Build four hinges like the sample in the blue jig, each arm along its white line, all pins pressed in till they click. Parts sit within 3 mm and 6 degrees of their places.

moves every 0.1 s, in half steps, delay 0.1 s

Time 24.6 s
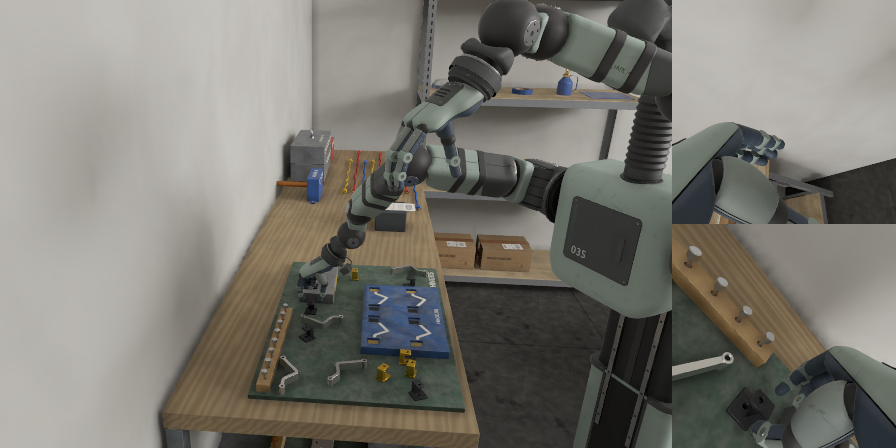C522 R488675556500600500401500513018t513518604i513560605m505536563r492534556e540574520 L530547416500600499591500542081t513510603i518411604m503411605r489410602e621523432

R503510499t500508500i500492500
Rt500510500i500495500
Rt500503500i500494500
R503498499t500502500i501495500
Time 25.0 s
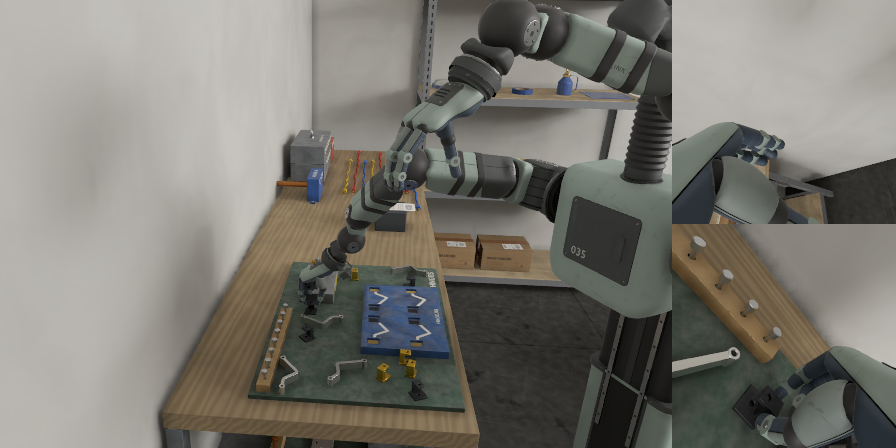C522 R488677556500600500401500513007t513526604i513554605m505536563r492534556e540576521 L530547416500600499591500542081t513510603i518411604m503411605r489410602e621523432

Rt500499500i500499500
Rt500504499i500496498m500500499r500500499
Rt501509498i501492497m500500497r500500497
Rt501511497i502490497
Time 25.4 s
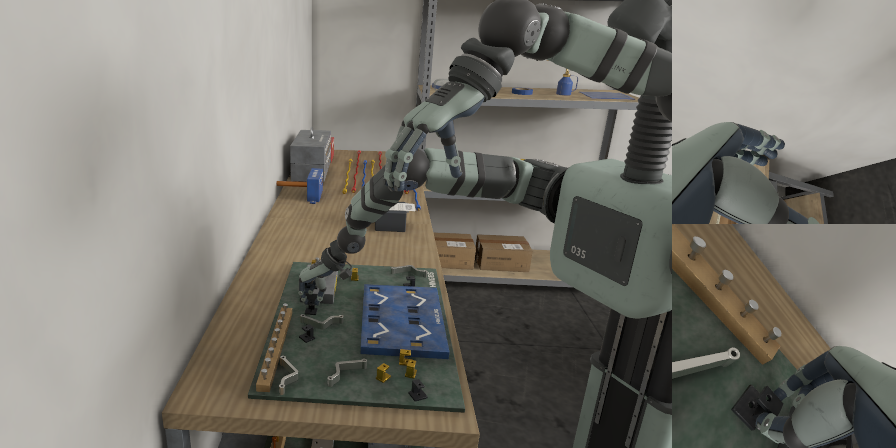C522 R488677556500600500401500513005t513526604i513551605m505536562r492534555e540576521 L530547416500600499591501542081t513510603i518411604m503411605r489410602e621523432

Rm500500497
Rt501510497i502490497m500500497r500500498
Rr500500498
Rm500500497r500500498
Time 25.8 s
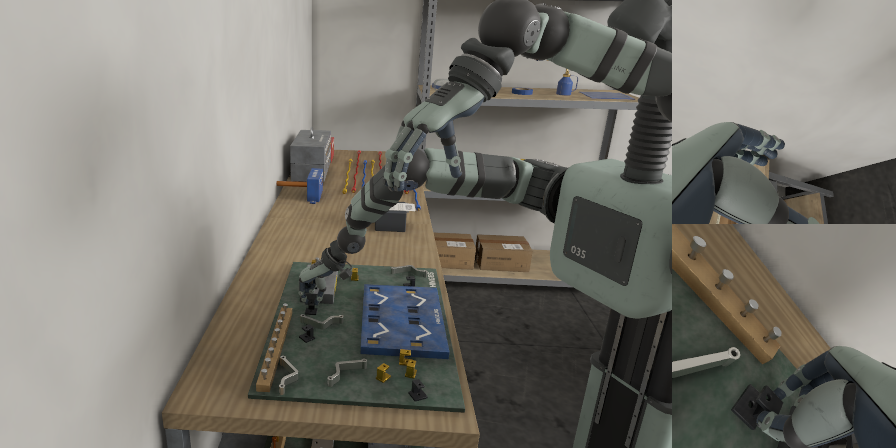C522 R488677556500600500401500513004t513527604i514551605m505537558r492534552e540576521 L530547416500600499591501542081t513510603i518411604m503411605r489410602e621523432

Rt501510497r500500498
R504496500
R505494498m500500498r500500498
hold
Rm500500498r500501498
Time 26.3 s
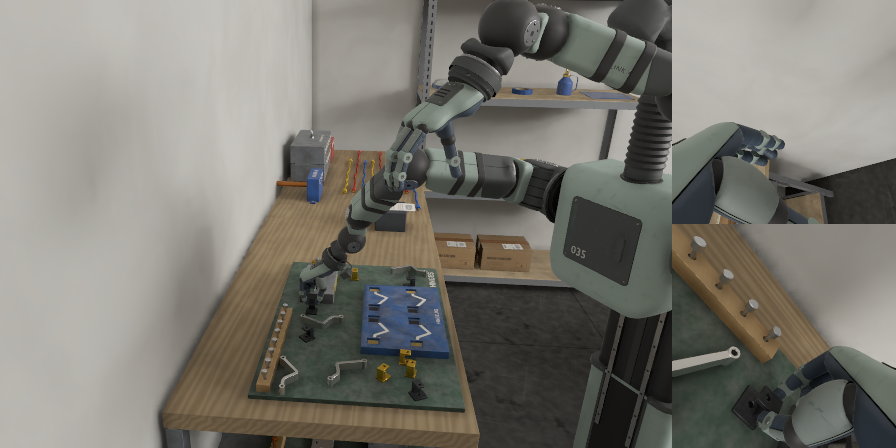C522 R489677556500600500401500513004t513527604i514551605m505537556r492534550e540575520 L530547416500600499591500542081t513510603i518411604m503411605r489410602e621523432

hold
hold
R507484498500496500500m500501499r500501499
R510470495501490498500
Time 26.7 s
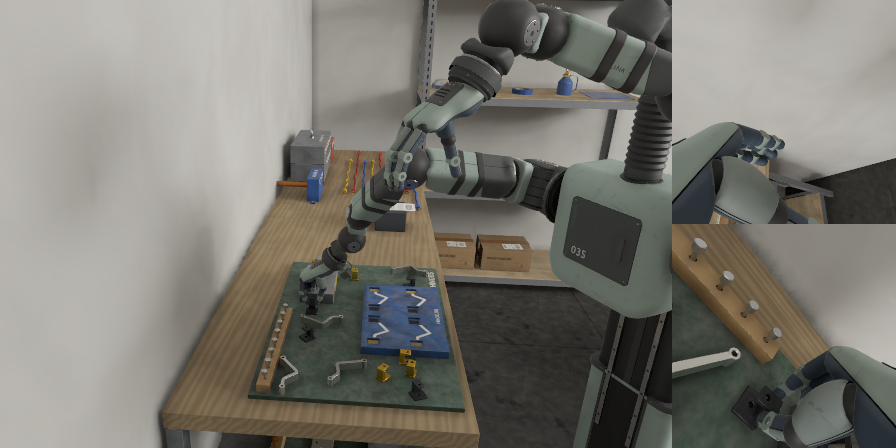C522 R489676556500600500401500512004t513527604i514551605m505537554r492535548e540574520 L529547416500600499591500542081t513510603i518411604m503411605r489410602e621523432

R518460492501480498500
R527460487501472496500
R531472486503466497500
R531488486501464496500
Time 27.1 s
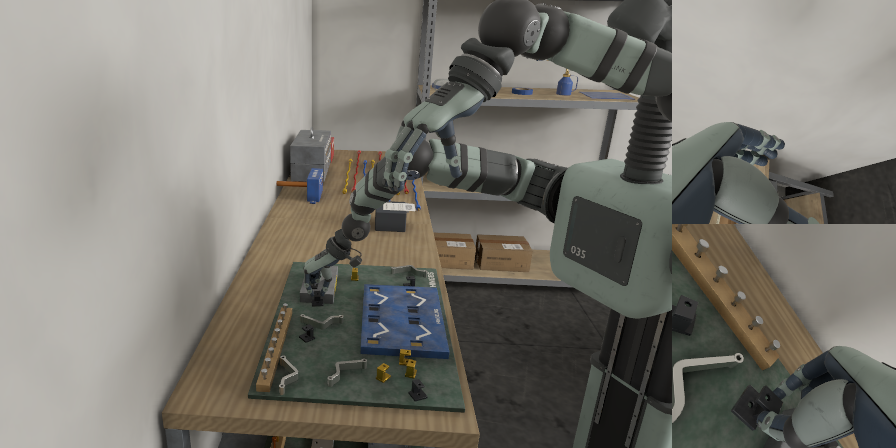C522 R493669554502600501400502496005t513527604i514551605m505538553r492536547e541570520 L530547416500600499591501542081t513510603i518411604m503411605r489410602e621523432

R531498486502464494500
R531500486502464494500
R532498484501464496500t502511497i500490497r500501499
R534498485500464496500e496514509
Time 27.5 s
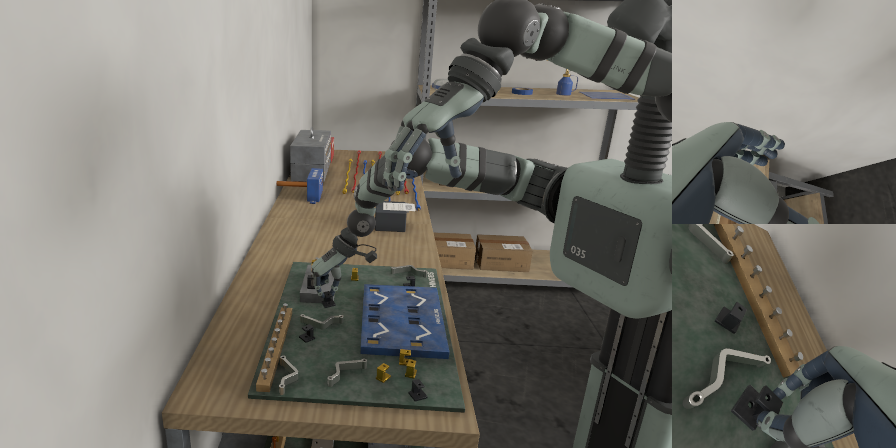C522 R500668551505600504406506466005t513527604i514551605m505538553r492536547e541570523 L529547416500600499591500542081t513510603i518411604m503411605r489410602e621523432

R533498487500464494500
R532498484500464494500
R532498484500464494500
R532498484500464494500e499500515
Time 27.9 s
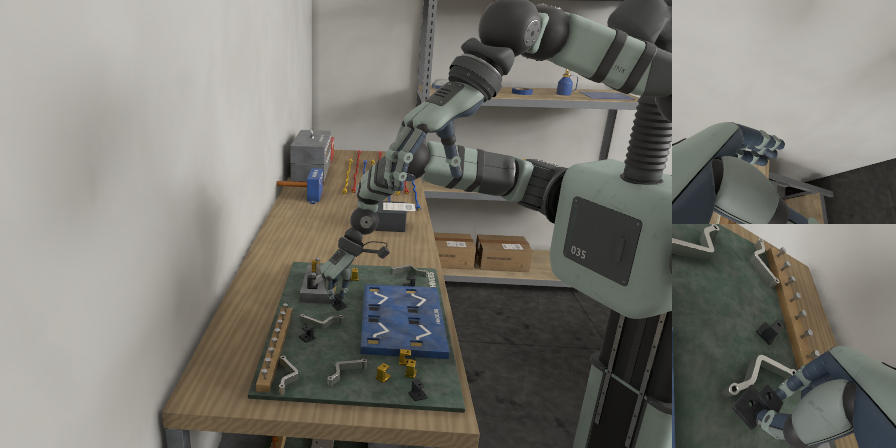C522 R506668548508600506419510442004t514528604i513551605m505538553r492537546e541572525 L530547416500600499591501542081t513510603i518411604m503411605r489410602e621523432

R531498486500464494500e500492522
R532498484500464494500e501488524
R532498484498464493500e503488520
R531496486498466493500e502494518
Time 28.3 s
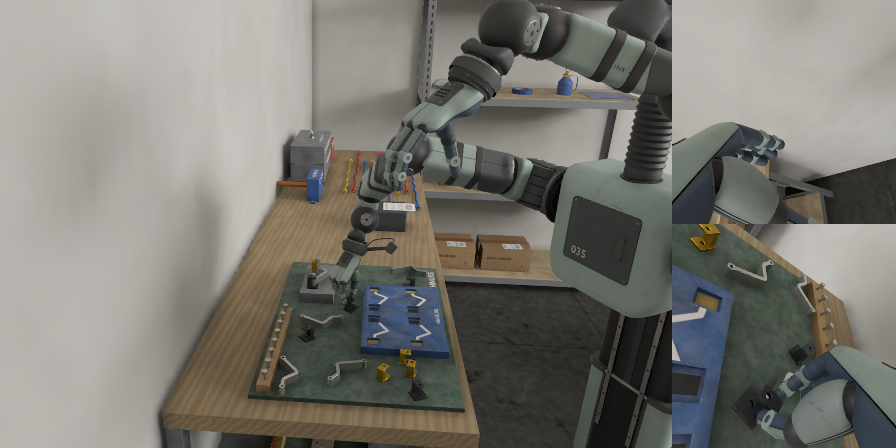C522 R513668545511599508439513422004t514528604i513551606m505538553r492537546e541570529 L530547416500600499591501542081t513510603i518411604m503411605r489410602e621523432

R531498486498464493500e502492516
R532498484498464493500e502490516
R532498484498464493500e503490514
R532498484498466493500e503494510
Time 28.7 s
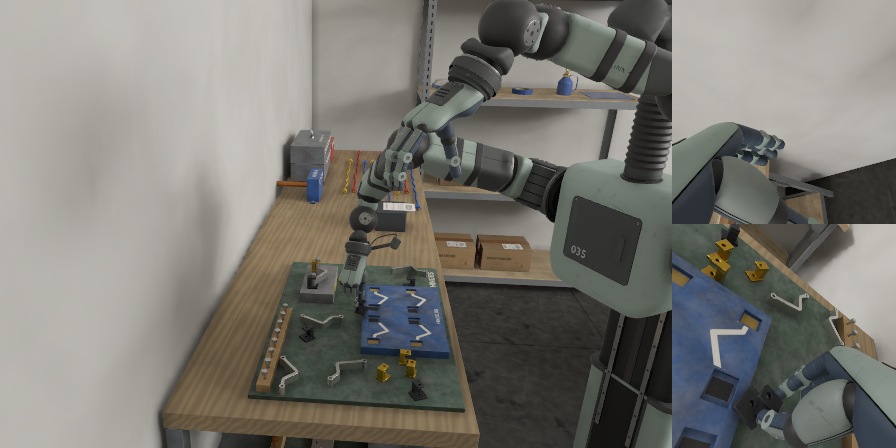C522 R519669542513599511463515408004t514528604i513551606m505538553r492537546e542567532 L530547416500600499591500542081t513510603i518411604m503411605r489410602e621523432

R531498486498466493500e502496507
R528498487498470493500t500509497i502489496
R521504491498478495500
R514508492500486496500
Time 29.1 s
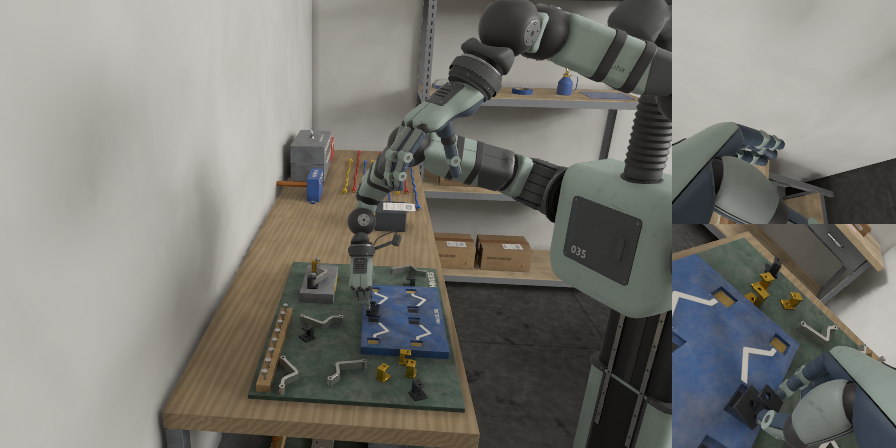C522 R524669540515598512483515403004t514527604i513551605m505538553r492537546e542567533 L530547416500600499591500542081t513510603i518411604m503411605r489410602e621523432

hold
R503500497500498500500
hold
hold
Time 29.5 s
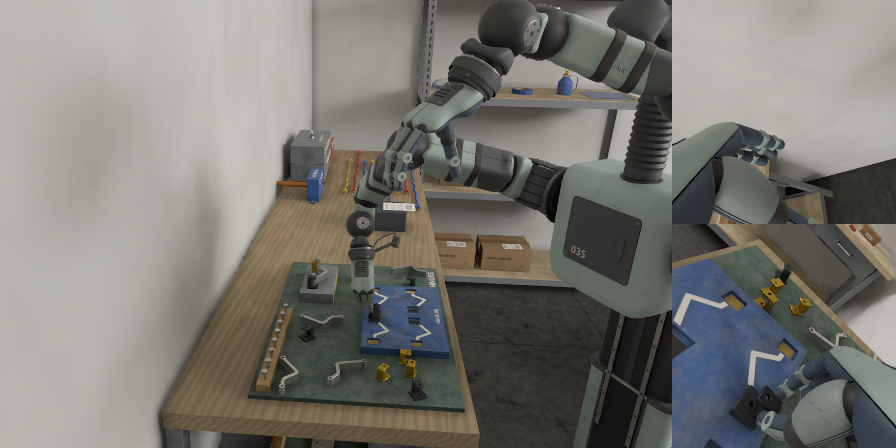C522 R525670539516598513488515402005t513527604i513551605m505538553r492537546e541568532 L530547416500600499591500542081t513510603i518411604m503411605r489410602e621523432

R504500501499498497500
R501504503498498495500
R501506503498498495500
R500506500
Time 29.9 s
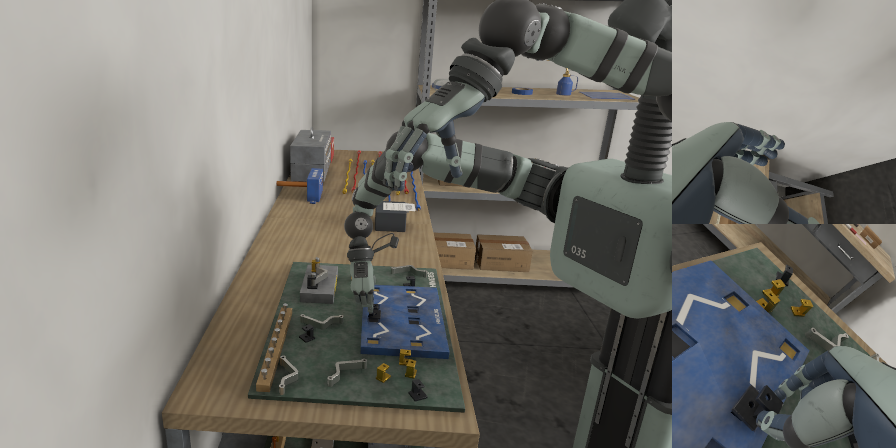C522 R525671540519598512489514402005t513527604i513551605m505538553r492537546e541570534 L530547416500600499591501542081t513510603i518411604m503411605r489410602e621523432

R499502497
R497498497
R498498495
R500500494499500502500
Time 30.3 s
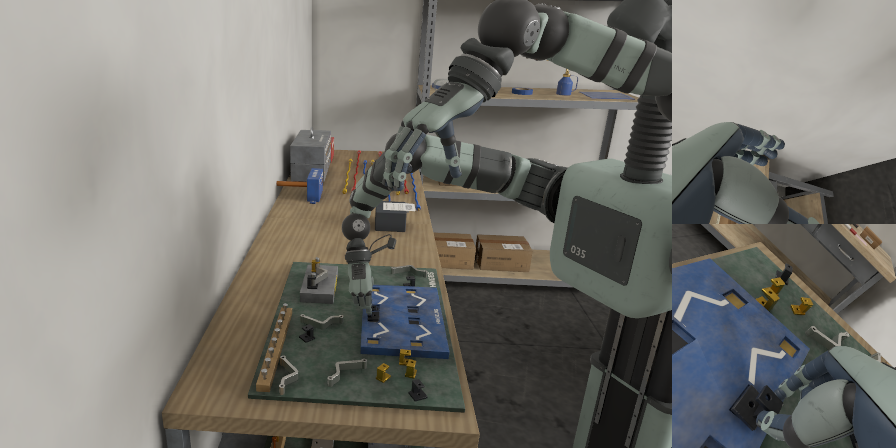C522 R524672539519597512489514402005t513527604i513551605m505538553r492537546e541571534 L530547416500600499591500542081t513510603i518411604m503411605r489410602e621523432

R503502497494500510500e502496516
R510502502487500517500e505492536
R511502504484500520500e506498541
R510502506487500518500t501508498i501493498
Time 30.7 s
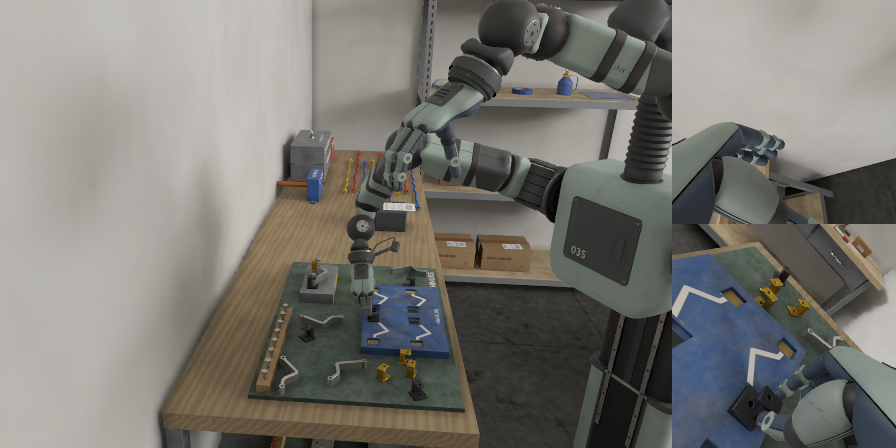C522 R525673539509600504488505401005t513527604i513551605m505538553r492537546e542570540 L530547416500600499591500542081t513510603i518411604m503411605r489410602e621523432

R509500504491500514500t500503499i500498499
R506498500495500507500t500499500i500501500e505498521
hold
R503496499t500499500
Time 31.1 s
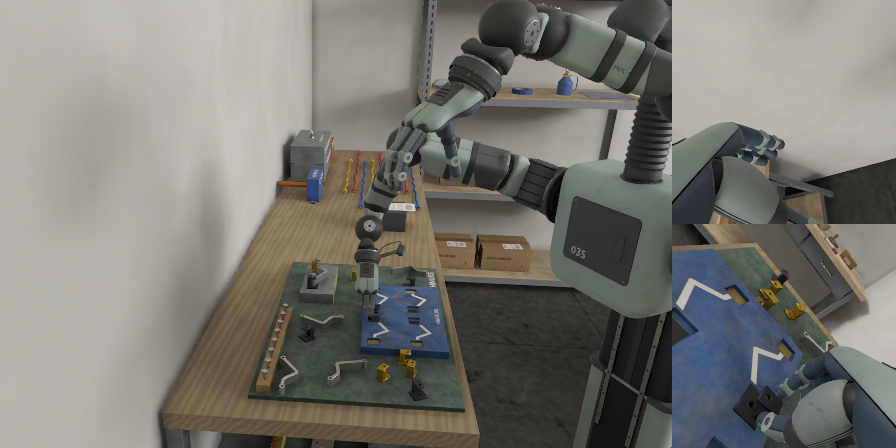C522 R525673540503600499488500401007t513526604i513552605m505538553r492537546e542570544 L530547416500600499591500542081t513510603i518411604m503411605r489410602e621523432

Rt500499500i500501500
Rt501497500i500503500
Rt500495500i499506500m500500502r500499502
Rt500496500m500498504r500499504
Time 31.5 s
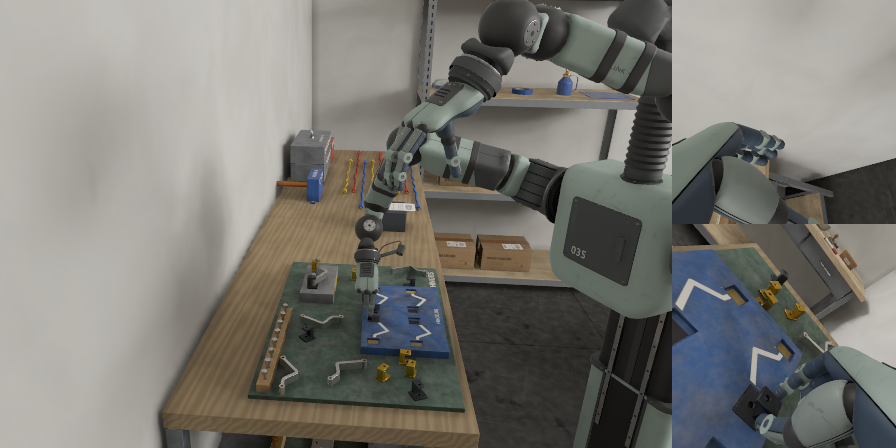C522 R525673540503600499488500401011t513523604i513555605m505538553r492536547e542570544 L530547416500600499591500542081t513510603i518411604m503411605r489410602e621523432

Rm500498506r500499504
Ri500501500r500499505
Rm500499503r500499504e508490524
Rm500500502r500499504e517478545
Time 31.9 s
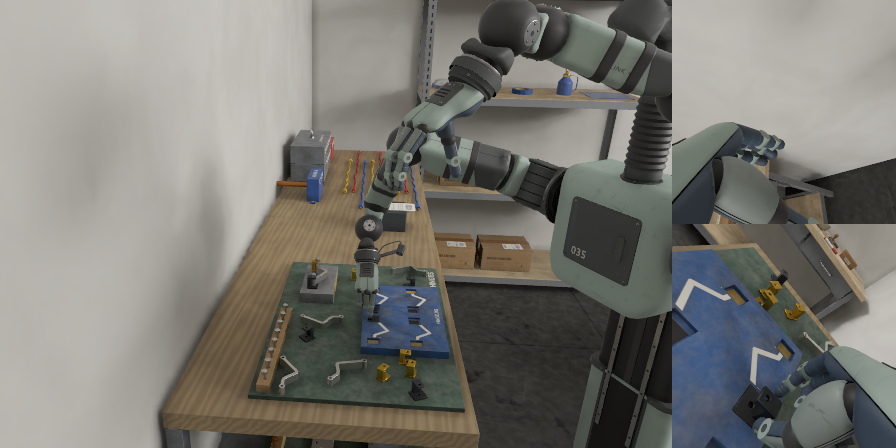C522 R525673540503600500488500401014t513521604i512559605m505535559r492535552e542570544 L530547416500600499591500542081t513510603i518411604m503411605r489410602e621523432

Rm500500502r500499503e522476554
R504498500499500502500e523482552
Rm500501501e524488550
R503496499500500500500t500499500m500501501e525490548
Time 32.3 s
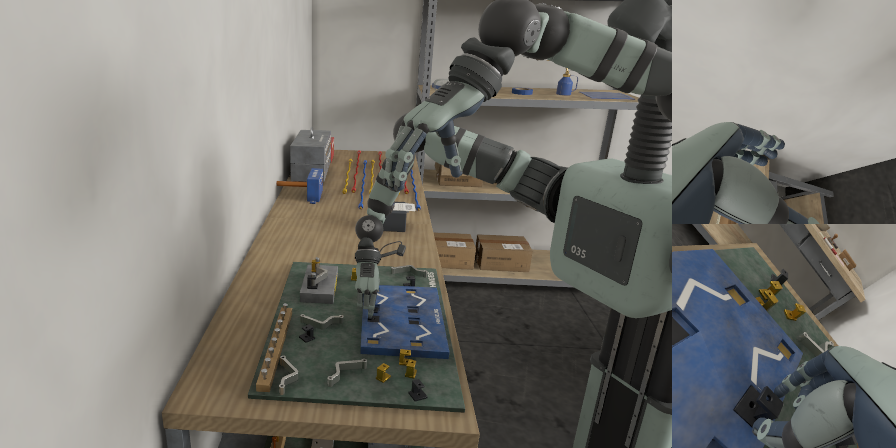C522 R526673540502600499488499401014t513520604i513559605m505535561r492534555e547565555 L530547416500600499591501542081t513510603i518411604m503411605r489410602e621523432

R501488496t500496500i500504500e522488536
R501474496500502500500t500494500i500506500m500501501
R499470491500510500500
R492474482500520500500
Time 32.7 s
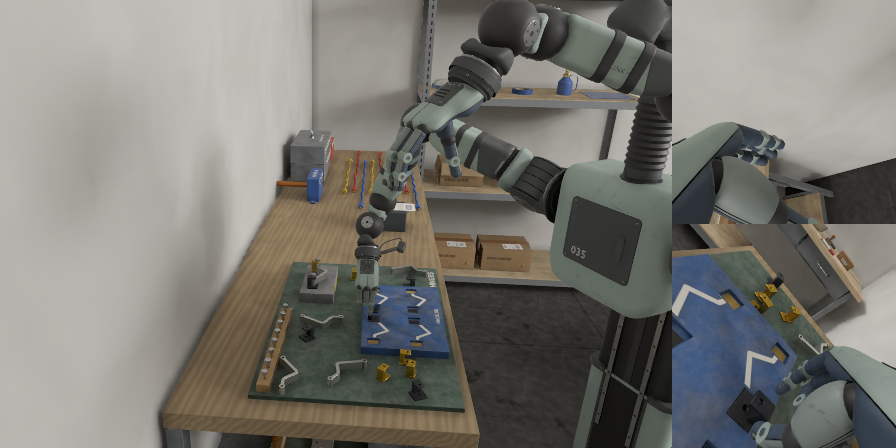C522 R525670540503600499487499401021t513516604i513563605m505536562r492534555e552561562 L530547416500600499591500542081t513510603i518411604m503411605r489410602e621523432

R488484476502530501500
R484492470502536501500
R482496468500538500500
R482498468500538500500
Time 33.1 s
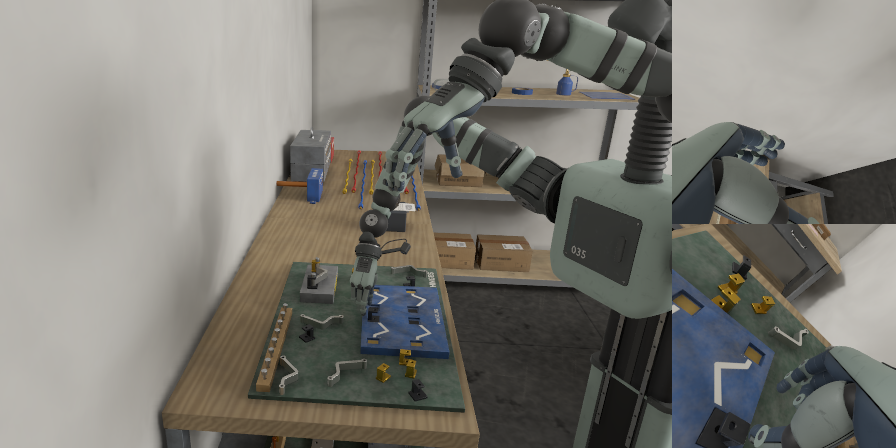C522 R522667534502600499464500407023t513515604i513565605m505537562r492534555e553556561 L530547416500600499591500542081t513510603i518411604m503411605r489410602e621523432

R488498465502538501500
R496498466502538501500
R503496465501538503500
R512496464501538503500
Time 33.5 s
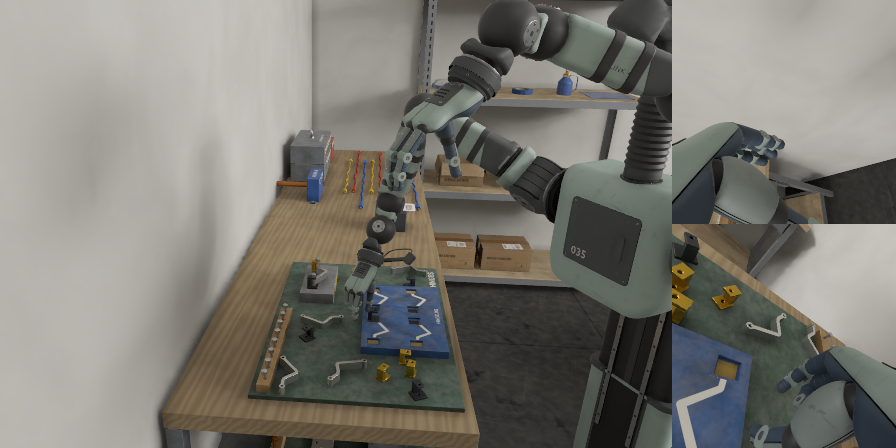C522 R519667526502600499436500423023t513515604i513565605m505537562r492534555e553554557 L530547416500600499591500542081t513510603i518411604m503411605r489410602e621523432

R516498463500540500500
R518498464500538500500
R518498464502538501500
R517498461502538501500
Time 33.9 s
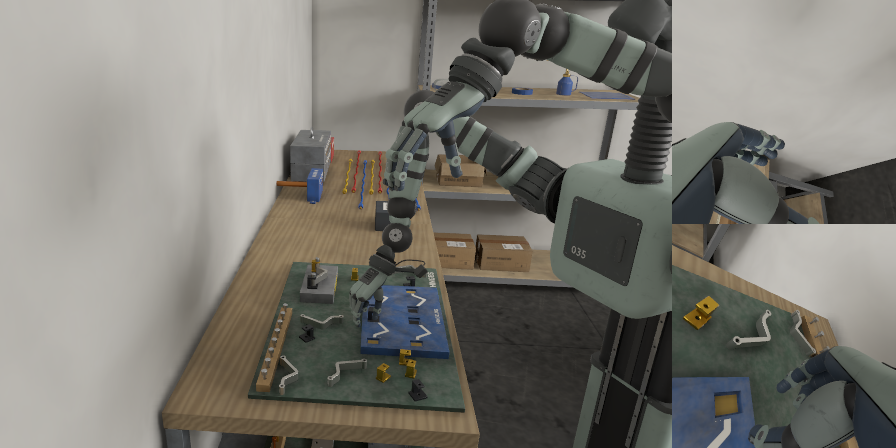C522 R523667518501600499416501445023t513515604i513565605m505537562r492534555e551552551 L530547416500600499591501542081t513510603i518411604m503411605r489410602e621523432

R519498462500540500500
R522500464500540500500
R529500468502538501500
R539498470502540501500
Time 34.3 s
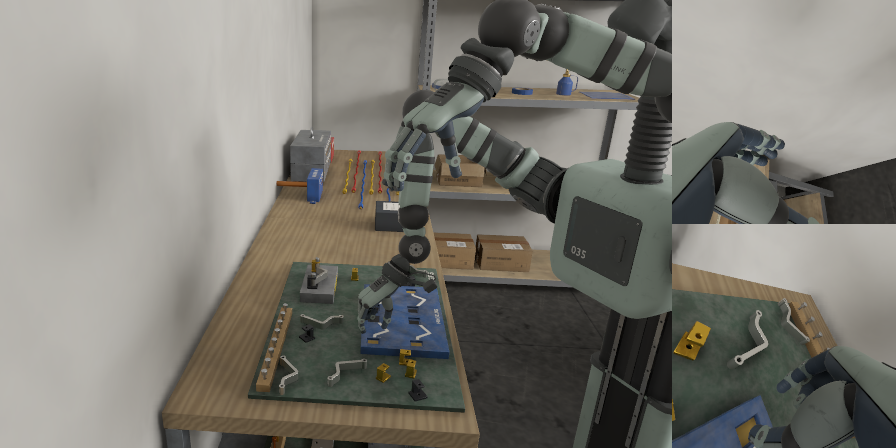C522 R527667510501600500404501472023t513515604i513565605m505537562r492534555e549550534 L530547416500600499591500542081t513510603i518411604m503411605r489410602e621523432

R547498473500540500500
R548498475500540500500e512512374
R545502478499538502500
R545508478499538502500
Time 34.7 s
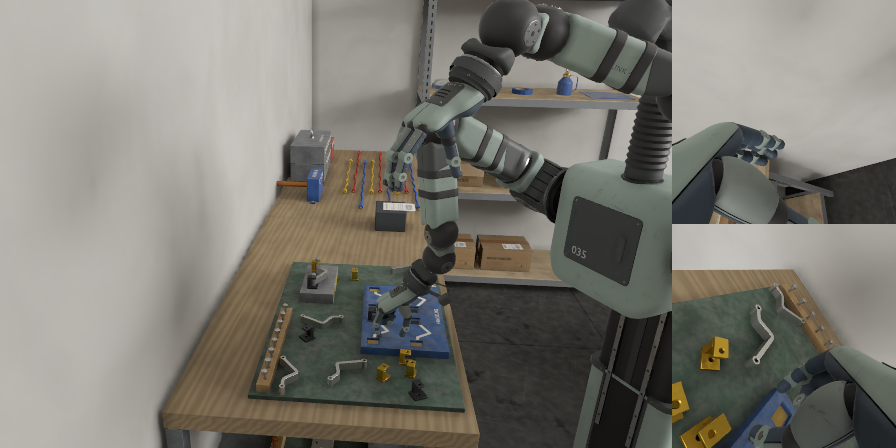C522 R536667505501600500400501496023t513515604i513565605m505537562r492534555e551550513 L530547416500600499591500542081t513510603i518411604m503411605r489410602e621523432

R539516483501532503500
R527520487501524503500e519540432
R515518493499514502500e501530475
hold
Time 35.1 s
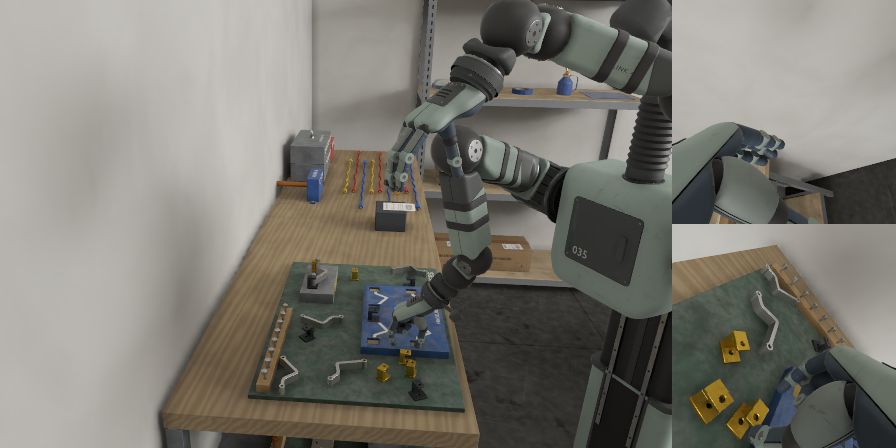C522 R543671502500600500401500517023t513515604i513565605m505537562r492534555e557560490 L530547415500600499591501542081t513510603i518411604m503411605r489410602e621523432

R501502503500502500500
hold
hold
R504506500
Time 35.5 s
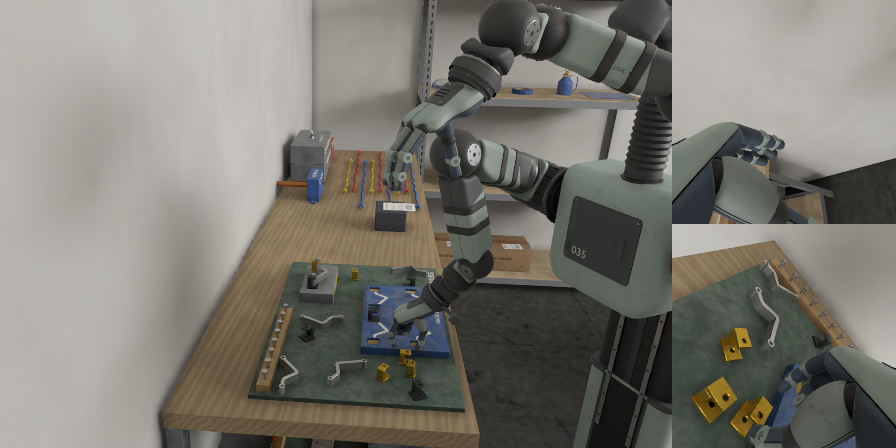C522 R543672502500600500402500518023t513515604i513565605m505537562r492534555e557560489 L530547416500600499591500542081t513510603i518411604m503411605r489410602e621523432

R504514501t500502500i500498500
R501518503498502499500t500506500i500495500
R501518503499502497500t500509500i500491500
Rt500507500i500495500
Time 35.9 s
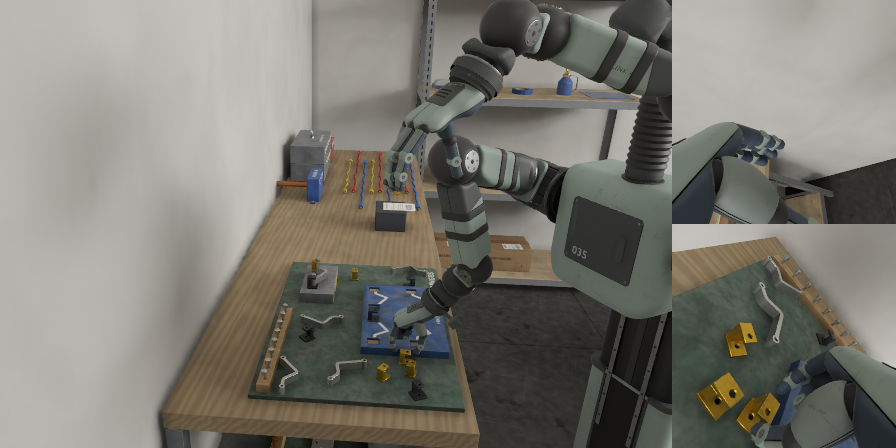C522 R543675502501600500402501519016t513519604i513560605m505537562r492534555e555564489 L530547416500600499591500542081t513510603i518411604m503411605r489410602e621523432

Rt500503500i500495500
Rt500503500i500495500
Rt500499500i500498500
Rt500504499i501495498r500500499
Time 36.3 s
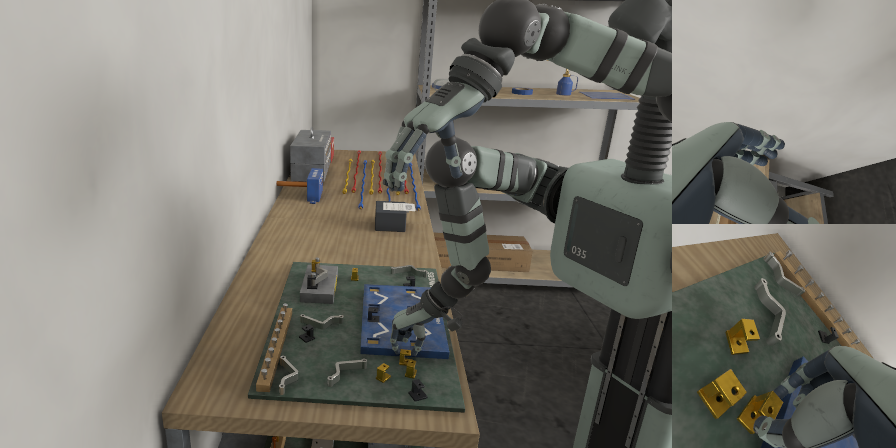C522 R543676502501600500402501519011t513522604i513556606m505537562r492534555e555564489 L530547416500600499591501542081t513510603i518411604m503411605r489410602e621523432

R502500501t501509498i502491497m500500497r500500497
Rt501511497i501490497
Rt501511497
Rt501511497m500500497r500500498
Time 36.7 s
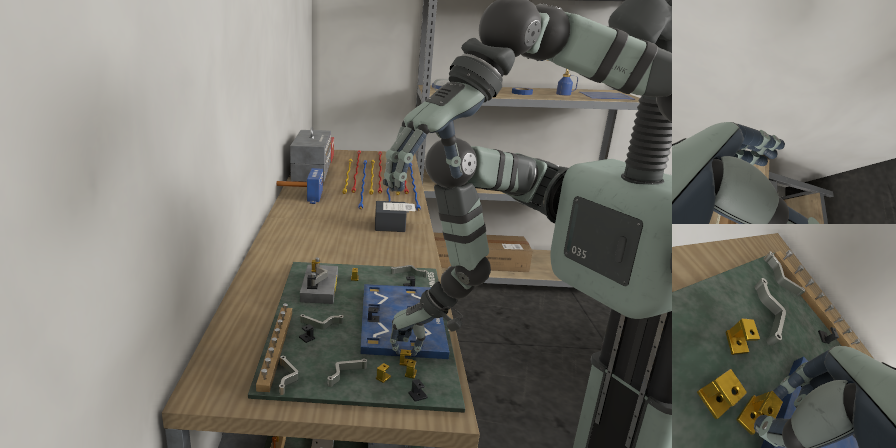C522 R543676502501600500402501519010t513523604i513555605m505537560r492534553e555564489 L530547416500600499591500542081t513510603i518411604m503411605r489410602e621523432

Ri502490497r500500498
R503496499m500500497r500500498
R500484500499500502500
R493470502m500500497r500500498
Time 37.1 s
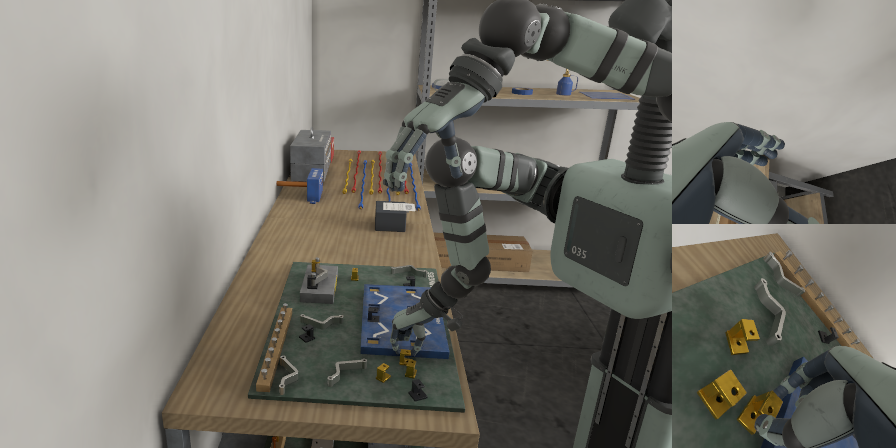C522 R543675502501600500402501519010t513524604i513555605m505537556r492534551e555564489 L530547416500600499591500542081t513510603i518411604m503411605r489410602e621523432

R473464509496498505500
R453468516491494507500
R441480527488492508500m500501498r500501498
R439492537486492510500
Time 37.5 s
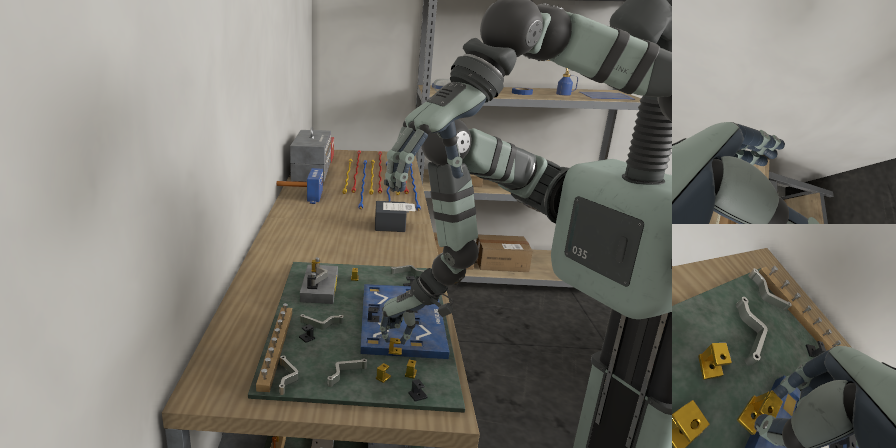C522 R535669504497600495401498516010t513524604i514555605m506537554r492534549e553556498 L530547415500600499591501542081t513510603i518411604m503411605r489410602e621523432

R455498545484490513500
R473498548486490514500
R492502542489492513500r500501499
R503502531490494509500
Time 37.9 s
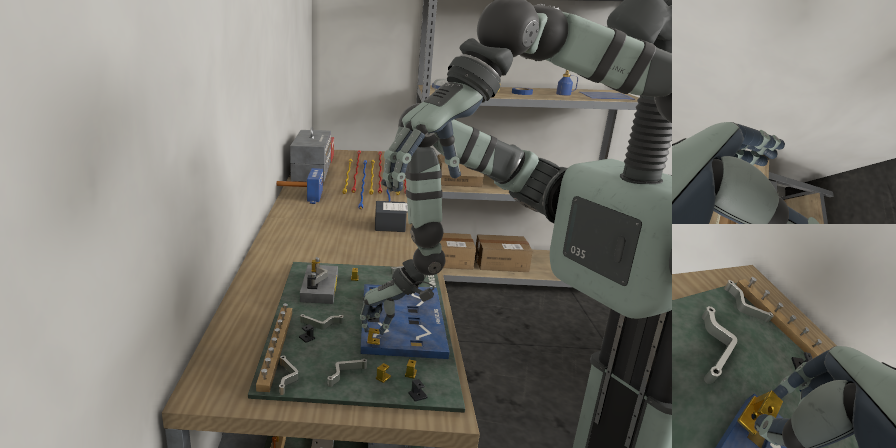C522 R525668514489598484401490511010t513524604i514555605m506538553r492535547e546555525 L529547416500600499591500542081t513510603i518411604m503411605r489410602e621523432

R506500517495496507500
hold
hold
hold
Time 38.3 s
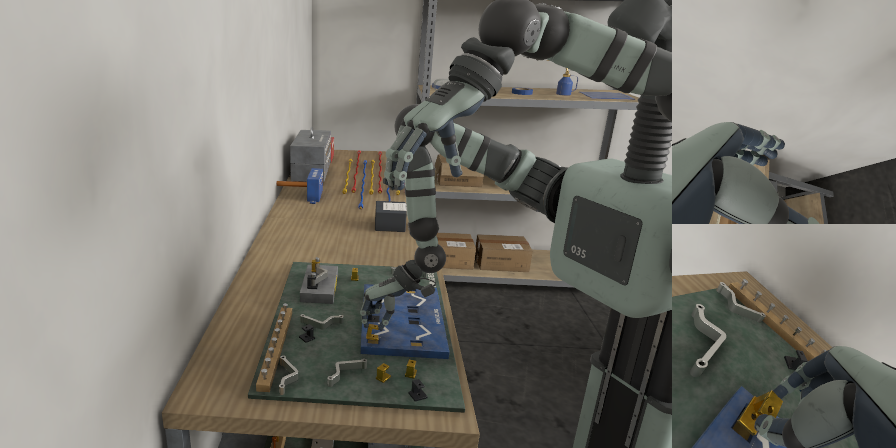C522 R526669517485597481401487509010t513524604i514555605m506538553r492536547e545557537 L530547416500600499591501542081t513510603i518411604m503411605r489410602e621523432

hold
hold
hold
R504500501
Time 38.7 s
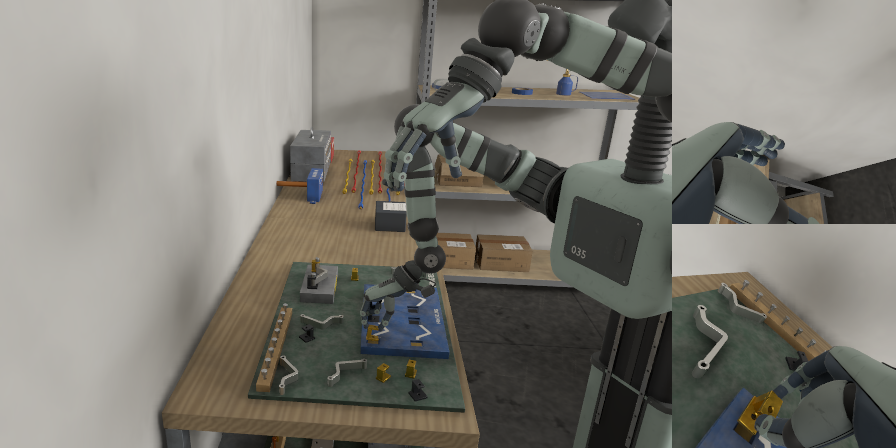C522 R526669517485597481401487509010t513524604i514555605m506538553r492536547e545557537 L530547416500600499591501542081t513510603i518411604m503411605r489410602e621523432

hold
hold
hold
hold
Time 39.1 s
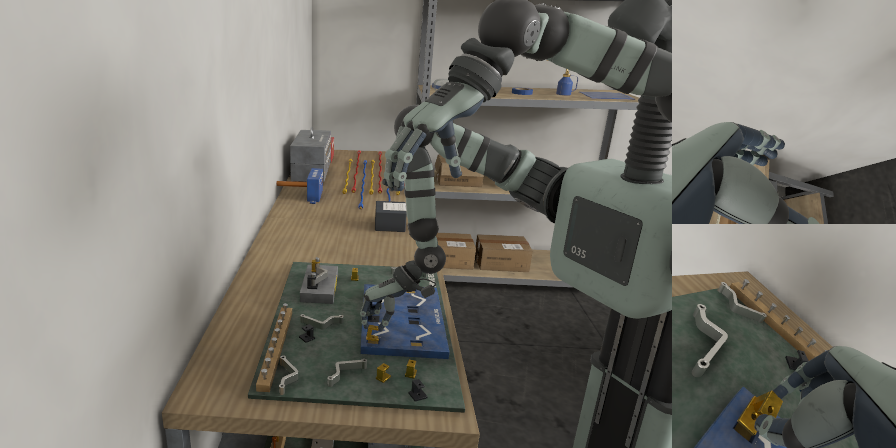C522 R526669517485597481401487509010t513524604i514555605m506538553r492536547e545558537 L530547416500600499591500542081t513510603i518411604m503411605r489410602e621523432

R504500501494500498500
R505504504491502496500
R502504505494502500500
R503504503
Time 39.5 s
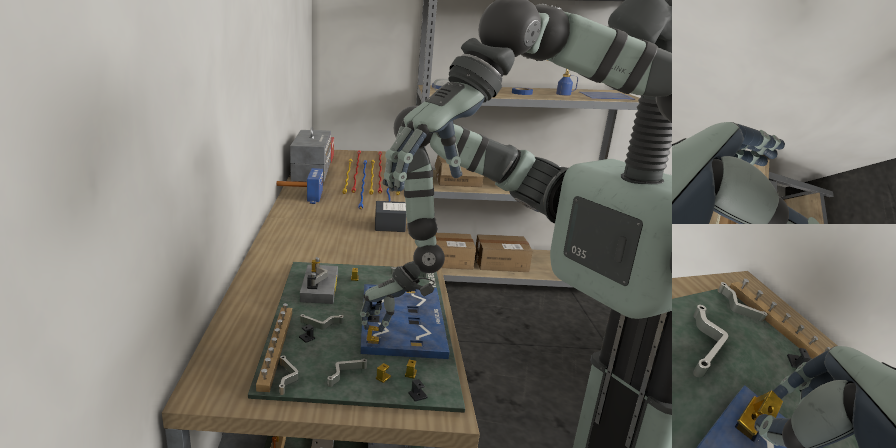C522 R526670517487596477401489511010t513524604i514555605m506538553r492536547e545559540 L530547416500600499591500542081t513510603i518411604m503411605r489410602e621523432

R505502504
R506500507
R509500505t502510497r500501500
R511500500501500498500
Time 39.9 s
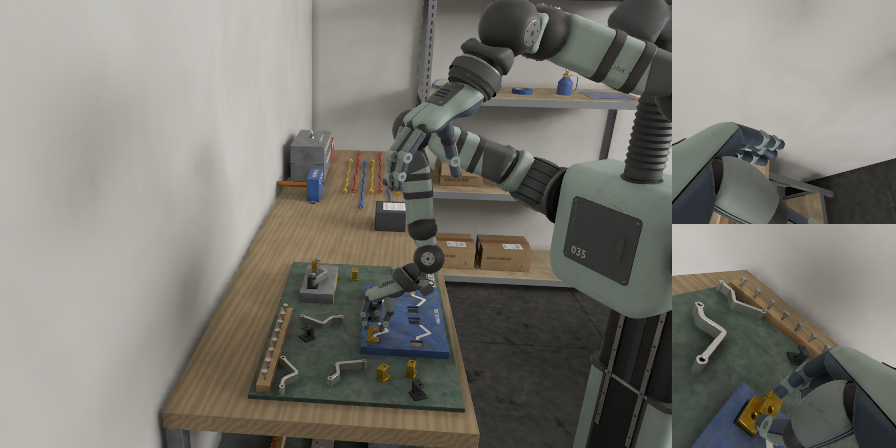C522 R526670518486596477401488511010t513524604i514555605m506538553r492536547e545560542 L530547416500600499591500542081t513510603i518411604m503411605r489410602e621523432

R507502494508498490500e501480451
R499504491516498485500e504468416
R495502492522502481500e509472414
R495502492524502481500t501508498i500491498e511480427
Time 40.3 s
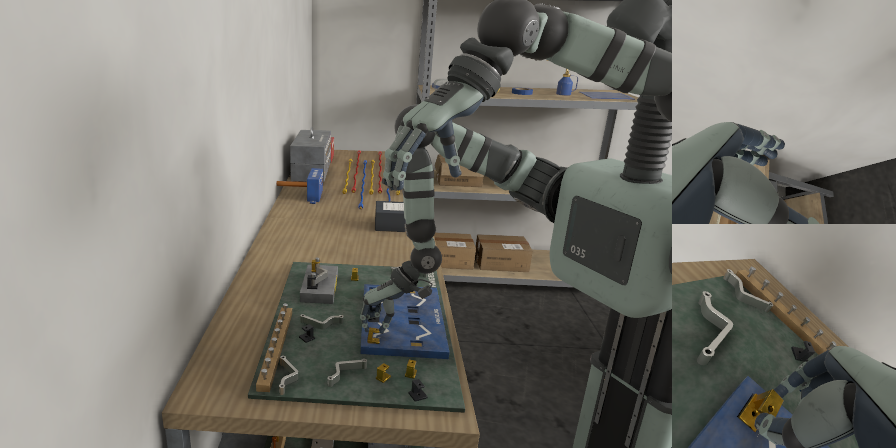C522 R526672517494599484401495509010t514524604i513556605m506538553r492537547e545557533 L529547416500600499591501542081t513510603i518411604m503411605r489410602e621523432

R498500495518502486500t500503499i500496499
R499496497511502494500t500499500i501500500
R500496500505500498500i501500500
R502498501501500498500t500499500i500501500
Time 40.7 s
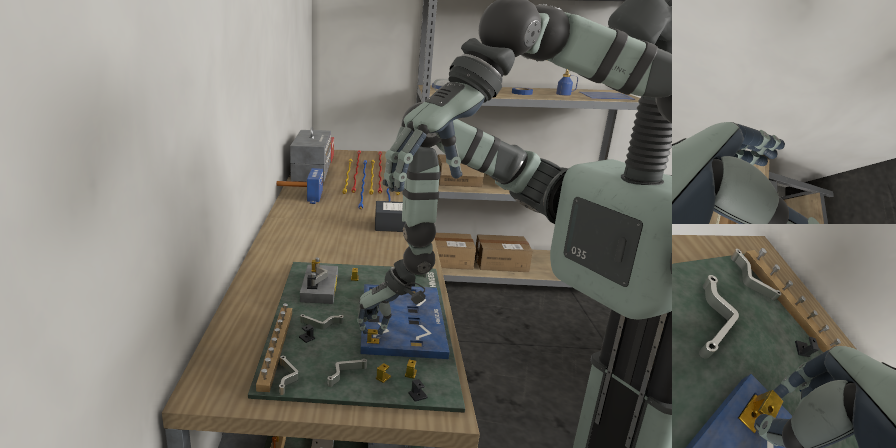C522 R526672517502600496401503510012t513523604i514557605m506538553r492537547e547553522 L530547416500600499591501542081t513510603i518411604m503411605r489410602e621523432

Ri500501500
Rt500498500i500502500
Rt500496500i500504500
Ri500503500
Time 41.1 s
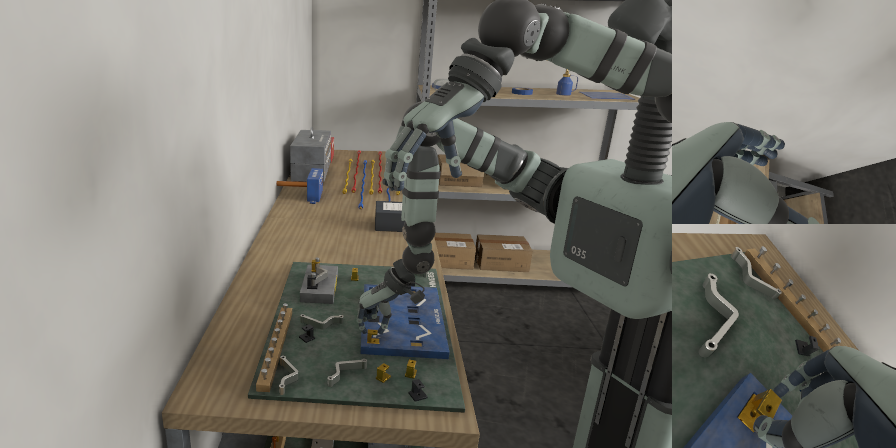C522 R525672517503600496401503510014t513522604i513559605m506538553r492537547e547553522 L530547416500600499591500542081t513510603i518411604m503411605r489410602e621523432

R503498499t500496500m500499504r500499504
R501498496i500501500m500500505r500497505
Ri499501500m500500505r500498506
Rt499498501i499501500m500500505r500499505
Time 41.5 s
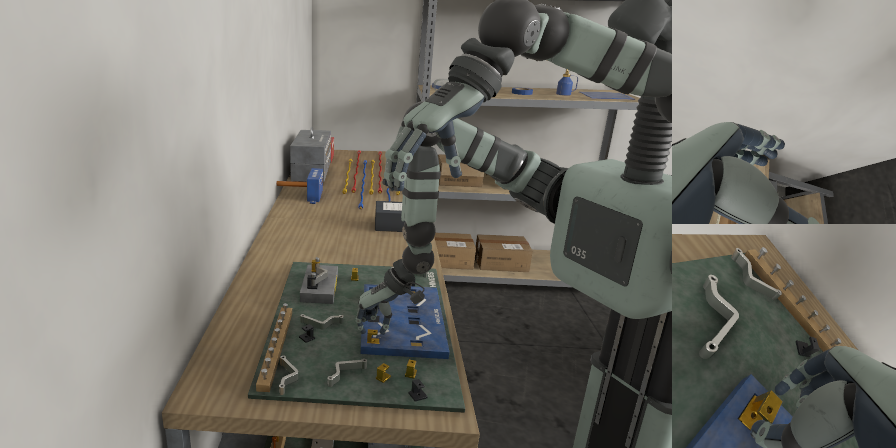C522 R525672516503600495401503510019t513518604i513561605m506537556r492535551e548553522 L530547416500600499591500542081t513510603i518411604m503411605r489410602e621523432

Rm500500504
Ri500501500m500499504r500500502
R504494500t500501500i500499500
R504484500t501506499i501495499m500500501
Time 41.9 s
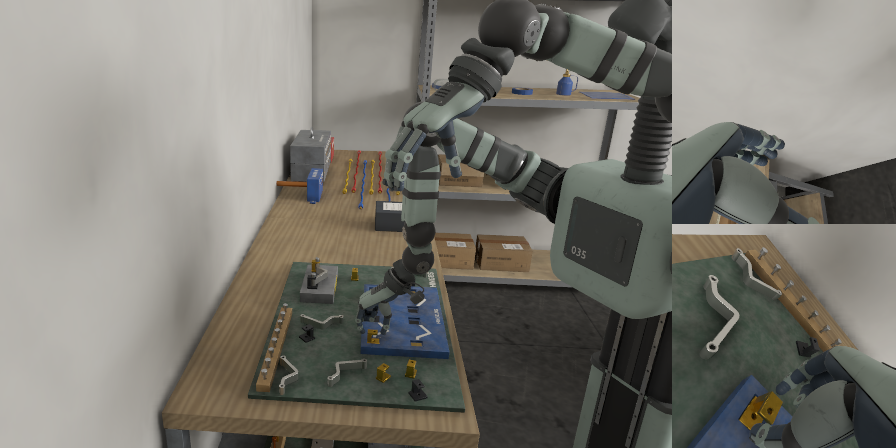C522 R525671516503600496401503510021t512516605i513562605m506536562r492534555e548553522 L530547416500600499591500542081t513510603i518411604m503411605r489410602e621523432

R507472494t500501500i500499500r500500501
R516464480502504501500t500501500
R529468464502510501500i500501500
R540480447504514501500
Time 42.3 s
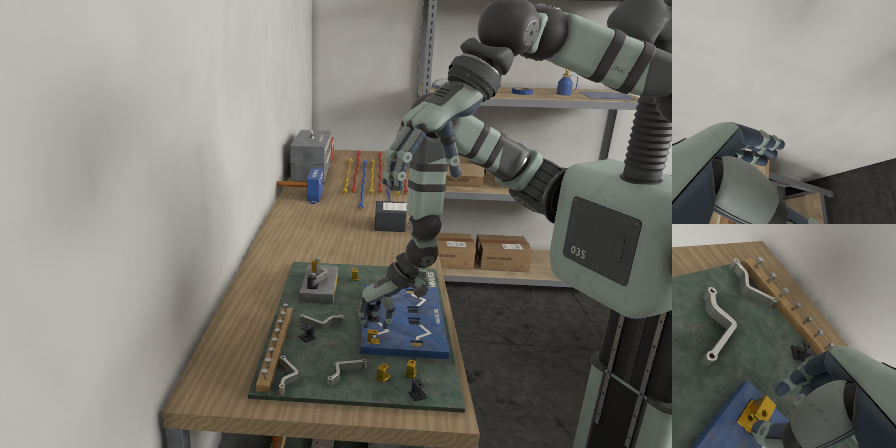C522 R528665513503600496401503513018t513518605i513561605m506537562r492534556e552547515 L530547416500600499591501542081t513510603i518411604m503411605r489410602e621523432

R550494431504518501500
R555502424504520501500
R555510429504520501500e538530405
R547524439503516503500e509544443
